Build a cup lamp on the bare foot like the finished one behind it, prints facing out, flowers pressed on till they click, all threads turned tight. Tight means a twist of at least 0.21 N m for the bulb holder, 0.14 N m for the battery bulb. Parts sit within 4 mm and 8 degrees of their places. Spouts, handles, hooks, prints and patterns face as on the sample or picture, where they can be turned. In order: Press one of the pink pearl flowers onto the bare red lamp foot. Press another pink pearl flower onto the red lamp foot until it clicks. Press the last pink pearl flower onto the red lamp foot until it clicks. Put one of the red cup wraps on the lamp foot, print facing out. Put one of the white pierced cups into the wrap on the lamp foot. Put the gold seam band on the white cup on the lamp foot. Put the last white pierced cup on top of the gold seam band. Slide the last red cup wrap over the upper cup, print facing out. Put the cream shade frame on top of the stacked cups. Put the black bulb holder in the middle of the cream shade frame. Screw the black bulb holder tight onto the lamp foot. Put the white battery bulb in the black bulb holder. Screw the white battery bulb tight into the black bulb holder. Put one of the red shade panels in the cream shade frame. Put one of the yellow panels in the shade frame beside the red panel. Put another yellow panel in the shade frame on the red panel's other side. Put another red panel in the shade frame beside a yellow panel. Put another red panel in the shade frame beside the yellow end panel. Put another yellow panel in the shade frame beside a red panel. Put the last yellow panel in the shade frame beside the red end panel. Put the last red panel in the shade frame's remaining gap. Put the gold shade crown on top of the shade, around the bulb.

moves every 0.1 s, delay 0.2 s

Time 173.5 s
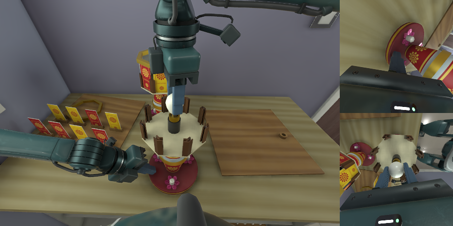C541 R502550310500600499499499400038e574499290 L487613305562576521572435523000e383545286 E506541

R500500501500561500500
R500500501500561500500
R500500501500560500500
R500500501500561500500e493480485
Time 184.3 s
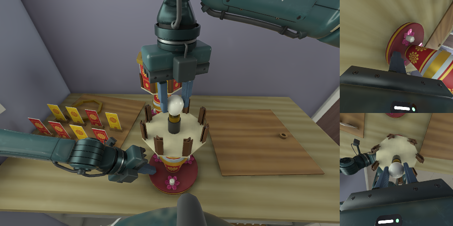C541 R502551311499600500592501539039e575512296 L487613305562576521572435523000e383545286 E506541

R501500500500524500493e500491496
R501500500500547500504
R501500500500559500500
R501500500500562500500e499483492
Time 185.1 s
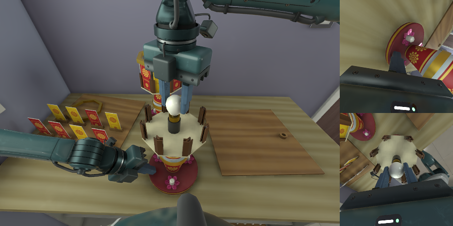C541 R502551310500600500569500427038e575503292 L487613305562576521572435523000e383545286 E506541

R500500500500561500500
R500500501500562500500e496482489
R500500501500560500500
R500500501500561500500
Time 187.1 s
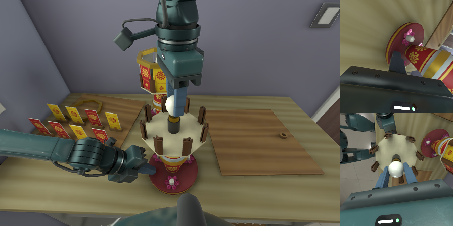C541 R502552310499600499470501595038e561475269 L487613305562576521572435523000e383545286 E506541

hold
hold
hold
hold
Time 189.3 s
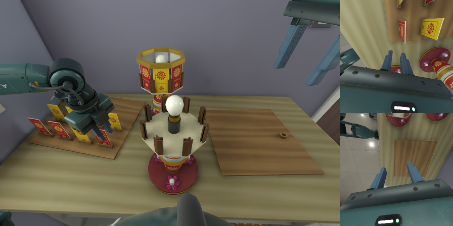C541 R559530309498600500472499596056e609488252 L445589326502600506538493592022e381523281 E506541

L488506510
hold
hold
hold
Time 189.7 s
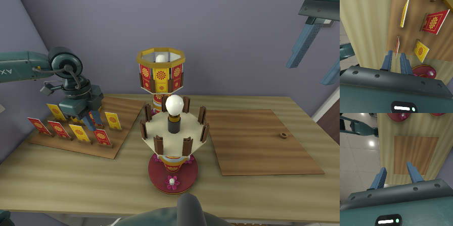C541 R562530309499600500472500596056e610488252 L437589331499600500525500597022e382524282 E506541

hold
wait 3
L500506500500497500500
L501513501500495500500
R499500500 L501519501499496500500
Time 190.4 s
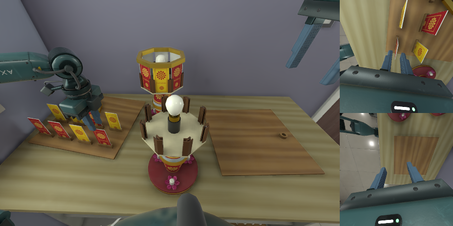C541 R561530309499600500472500596056e609488252 L437590332499600501523499597022e382524282 E506541

L500520500
L500518500
L500514499
L500508500
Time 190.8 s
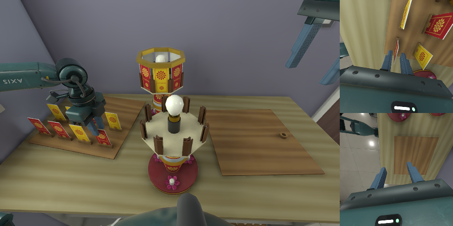C541 R561530309499600500472500596056e609488252 L438597332499600500520500598022e383527284 E506541

L500503500
hold
L500500500501500500478
hold
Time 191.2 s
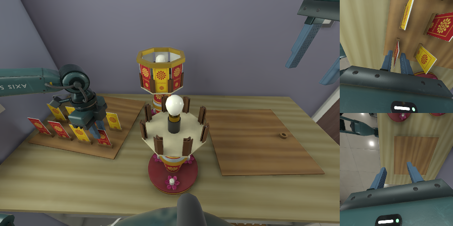C541 R561530309499600500472500596056e609488252 L438600332499600500520500598022e383527284 E506541

hold
hold
hold
hold
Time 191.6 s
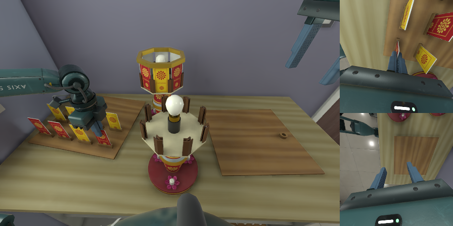C541 R561530309499600500472500596056e609488252 L438600332499600501520499598001e382527284 E506541

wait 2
L500492500
L500484500
L500479500e500490497
L501477500500499500500
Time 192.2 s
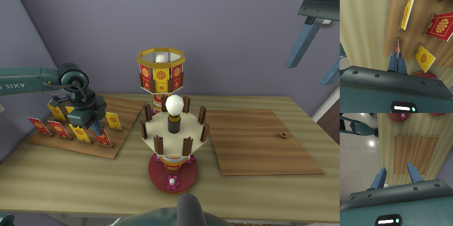C541 R561530309499600500472500596056e609488252 L438596332499600501520499598001e382527283 E506541

L504474501500497500500
L510469503499494500500
L519461506499487500500
L528453509500479500500
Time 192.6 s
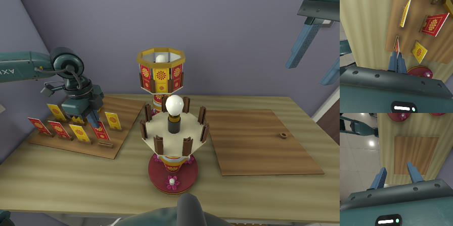C541 R561530309499600500472500596056e609488252 L439586332499600500516500599001e383522283 E506541

L534448509500475500500e526471516
L537447508500474500500e531467515
L540446506500474500500e534467514
L542448504500474500500e536470512
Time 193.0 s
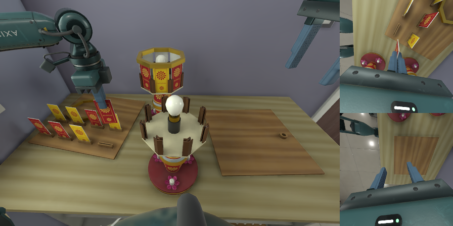C541 R561531309499600500472500596056e609488252 L452565336499600500482500598001e394511289 E506541

L544450501500473500500e539469509
L545452498500473500500e541469505
L546455493500474500500
L549456489500473500500
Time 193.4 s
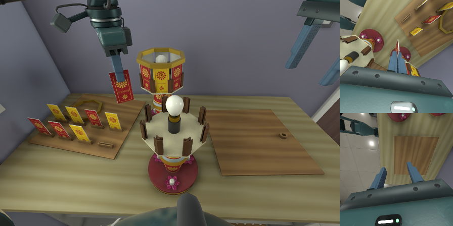C541 R561531309499600500472500596056e609488252 L470544336499600500447500585001e410498294 E506541

L551461483500473500500
L551467478500474500500
L553474472500473499500e542476488
L553482467501473499500
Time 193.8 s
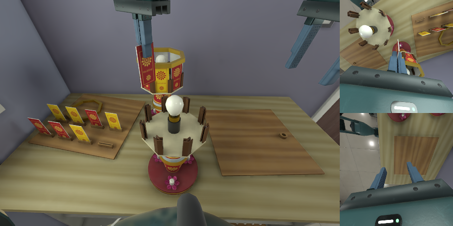C541 R561531309499600500472500596056e609488252 L491527330499600499419500559001e428487293 E506541

L551494463500474500500
L548507462500475500500
L538522469500478500500
L526531477500482499500
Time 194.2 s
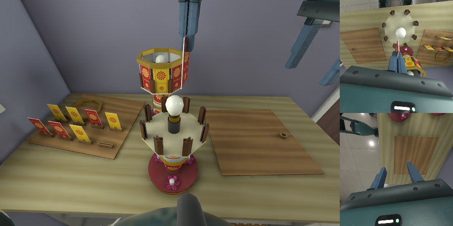C541 R561531309499600500472500596056e609488252 L515525313499600500402499521001e444480287 E506541

L514530487499488499500
L506522495
L502513498500498500500
hold
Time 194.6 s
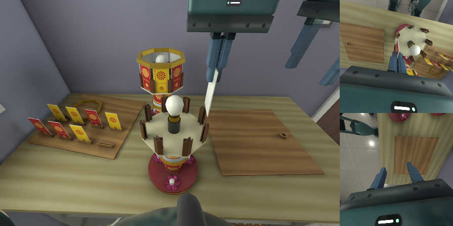C541 R561531309499600500472500596056e609488252 L520536308500600499400500506001e449480287 E506541

hold
hold
hold
hold
L500501501
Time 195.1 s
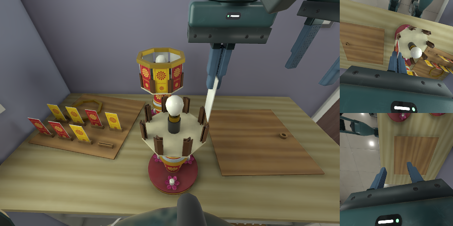C541 R561531309499600500472500596056e609488252 L520537308500600499400500506001e449480287 E506541

L500503501
L499504501499501500500
L499505500
L500505500500500500500e501499498
L500505500
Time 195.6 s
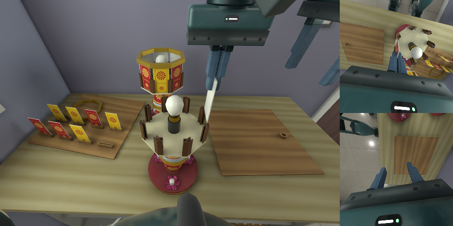C541 R561531309499600500472500596056e609488252 L520538308500600499400500507001e448480287 E506541

L500503500
L500502500
hold
hold
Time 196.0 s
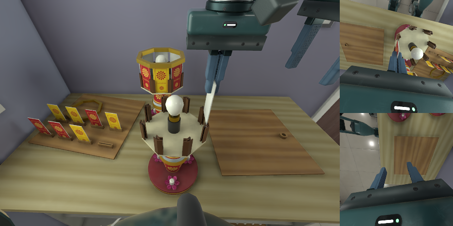C541 R561530309499600500472500596056e609488252 L520540308500600499400500506001e449480287 E506541

hold
L500508500
L500516500
L500522500
L500522500
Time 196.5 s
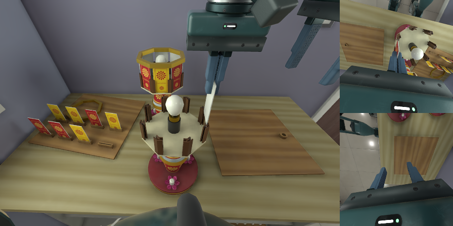C541 R561530309499600500472500596056e609488252 L520542308500600499400500506001e449481288 E506541

L500519500
L500513500500500500513
L500506500
hold
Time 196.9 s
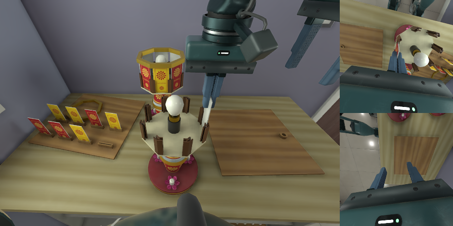C541 R561530309499600500472500596056e609488252 L520550308500600499400500506001e449482290 E506541

hold
L500500500
hold
hold
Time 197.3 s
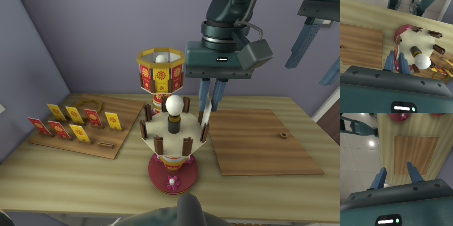C541 R561530309499600500472500596056e609488252 L520551308500600499400500506014e449483290 E506541

L500492500
L500483500
L499474501
L496472502500501500500
L486479508500506500500
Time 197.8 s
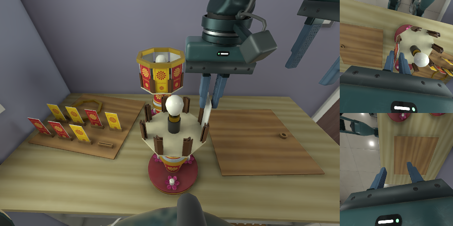C541 R561530309499600500472500596056e609488252 L520546308500600499400500506014e448481289 E506541

L474490515500512500508
L460500523500519500500e466507508
L451506527500525500500e460512509
L448510529500528500500
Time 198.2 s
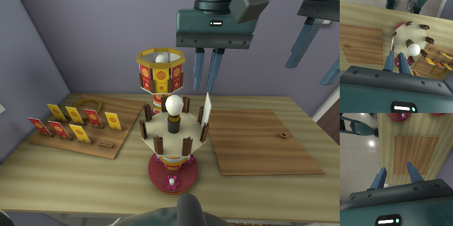C541 R561530309499600500472500596056e609488252 L513539313500600499402500518019e439482290 E506541

L447513530500529501500
L448516530501529501500
L448518529501530500500
L450521528500529500500
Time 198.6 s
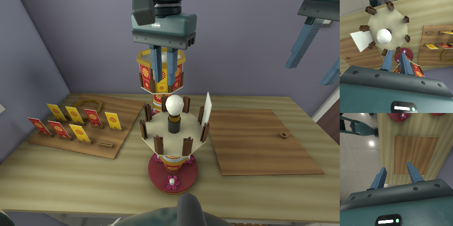C541 R561530309499600500472500596056e609488252 L491543325499600499416500555022e421491293 E506541

L449523529500529501500e467524501
L452526528500529501500e471522499
L452529527500530500500e473524499
L455533525500529500500
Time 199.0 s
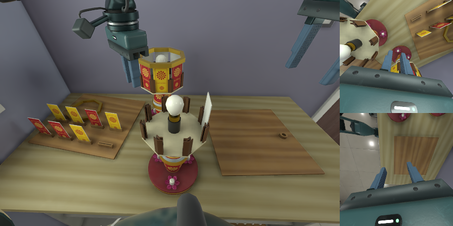C541 R561530309499600500472500596056e609488252 L470552337499600500446500584022e407501294 E506541

L457537525501529500500
L462541522501529500500
L467545519501528500500
L476546514500524500500
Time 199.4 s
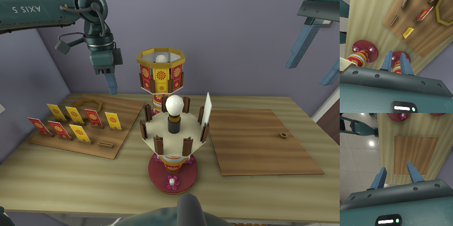C541 R561531309499600500472500596056e609488252 L451567347500600500485500599022e398513294 E506541

L484543509500519500500
L492532505500511500500e498511502
L496521502501505500500
L499511501
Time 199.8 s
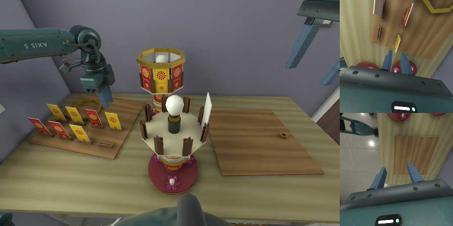C541 R561530309499600500472500596056e609488252 L442585353500600500517500599022e395521295 E506541

L500504500500501500500
hold
L500499500
L500500500
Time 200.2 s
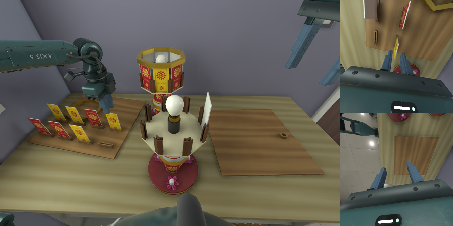C541 R561530309499600500472500596056e609488252 L442589353500600500520500598022e395522295 E506541

L500506499
L501512499
L500518499500500501500
L500519500
L500518499
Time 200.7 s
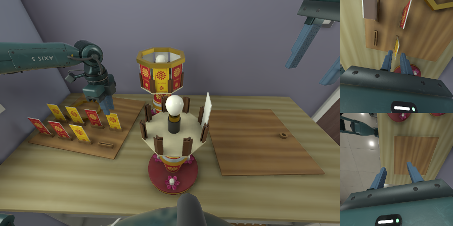C541 R561530309499600500472500596056e609488252 L442593353500600500520500598022e395524296 E506541

L500514500
L500509500
hold
hold
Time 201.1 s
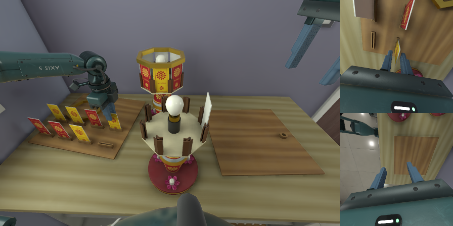C541 R561530309499600500472500596056e609488252 L442599353499600500520500598022e395526297 E506541

L500500500500500500478
hold
L500500500
hold
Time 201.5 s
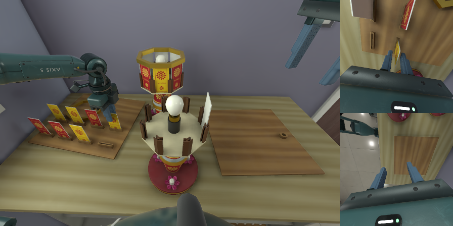C541 R561530309499600500472500596056e609488252 L442599353499600500520500598016e395526297 E506541

hold
hold
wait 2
L500492500
L500484500
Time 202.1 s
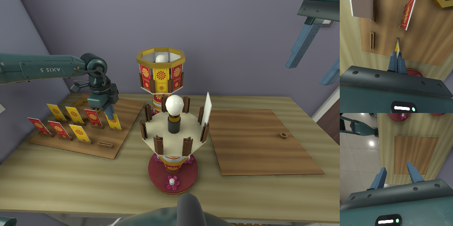C541 R561530309499600500472500596056e609488252 L442599353499600500520500598001e395526297 E506541

L500478500
L501476500500499500500
L502473499500495500500e501487497
L505469498500490500500e503485498
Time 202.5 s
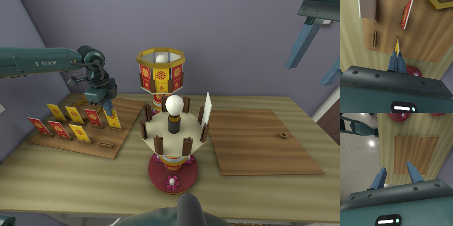C541 R561530309499600500472500596056e609488252 L442591353499600500519500598001e395523296 E506541

L512463495500480500500e505482498
L519459492500470500500e509479499
L526456489500464500500e513476500
L529456488499463500500e515475500
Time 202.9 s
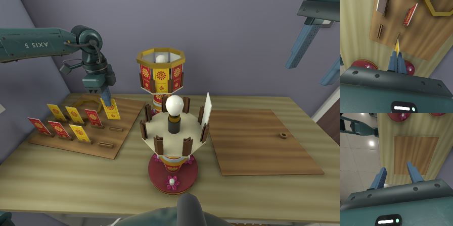C541 R561531309499600500472500596056e609488252 L447577351499600501492499600001e397516295 E506541

L532457487500462500500e518474500
L533458486500461500500e521473499
L535460485500461500500e523473499
L536462485500462500500e525474498
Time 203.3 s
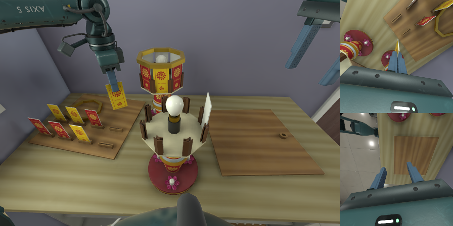C541 R561531309499600500472500596056e609488252 L459559345499600500441499581001e404505295 E506541

L538464484500462500500e528474497
L540466483499461500500e530474496
L541468483500461500500e532474495
L543471482500461499500e534476493
